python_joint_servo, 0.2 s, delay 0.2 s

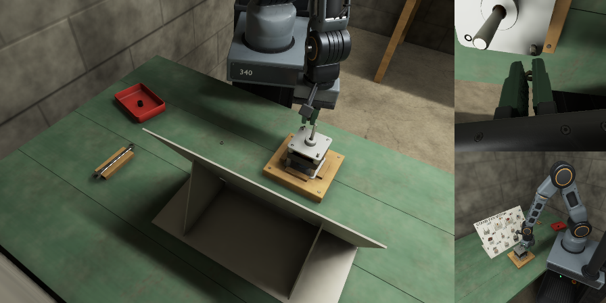R joints -25 20 137 0 22 -151, 338 127 928, 1 0 -100, -7 -100 0, 9. Torso joints 569. Base. Camera 967 16 1465, -66 -10 -74, -16 99 1
arm.servo_j([-0.429, 0.355, 2.397, -0.004, 0.383, -2.638])
arm.gripper.move(0.009)
torso.move(0.569)
base.move(0.000, 0.000, 0.000)

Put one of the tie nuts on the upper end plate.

arm.servo_j([-0.412, 0.363, 2.383, -0.003, 0.389, -2.654])
arm.gripper.move(0.000)
